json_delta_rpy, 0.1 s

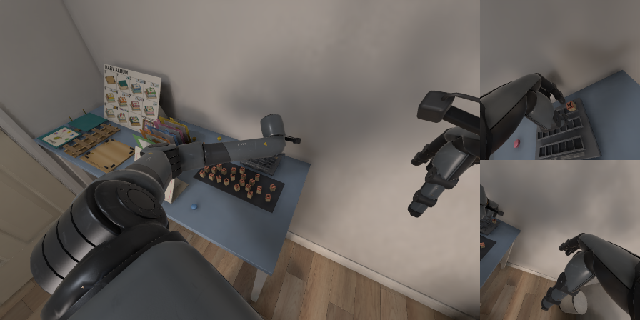R 441 -53 382, 0 0 -100, 100 0 0, 96, tips 17 -13 122, 29 106 123, 6 107 125, -18 107 121. L 660 325 70, 0 0 -100, -91 -42 0, 11, tips 16 -27 123, 25 -66 125, 6 -44 75, -13 -40 66. Camera 112 52 620, 53 45 -72, 65 -76 0

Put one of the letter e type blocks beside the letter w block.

{"left": {"position": {"x": -14.0, "y": 3.7, "z": 0.0}, "rotation": {"roll": -0.1, "pitch": 0.2, "yaw": -8.2}, "grip": 0.12}}
